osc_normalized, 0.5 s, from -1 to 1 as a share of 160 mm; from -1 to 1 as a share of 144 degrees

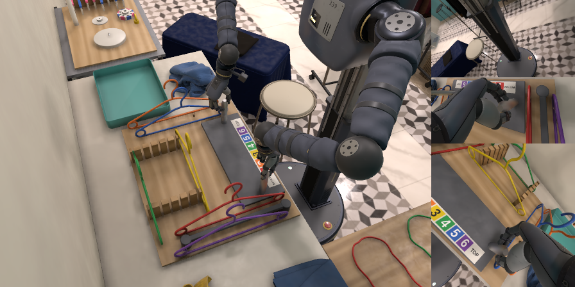R 349 -180 132, -36 -7 -93, 91 20 -37, 21, tips 14 28 124, 24 63 125, 6 66 126, -10 43 56, -22 42 51. L 346 181 131, 31 22 -93, 74 56 38, 21, tips 15 -29 124, 24 -64 124, 5 -67 125, -10 -43 56, -22 -41 51. Base. Camera 752 750 1111, -23 -59 -77, -93 37 0

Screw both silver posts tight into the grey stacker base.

[-0.001, -0.006, 0.000, -0.002, 0.000, -0.112, 0.88, 0.011, 0.005, -0.004, 0.000, 0.000, 0.000, 0.002, -0.007, -0.002, 0.000, 0.000, 0.000, 0.000, 0.000, 0.000, 0.001, 0.002, 0.006, 0.001, -0.002, -0.114, 0.87, 0.000, 0.000, 0.000, 0.000, 0.000, 0.000, -0.001, 0.001, 0.006, 0.000, 0.000, 0.000, 0.000, 0.000, 0.000, 0.000, 0.000, 0.000]
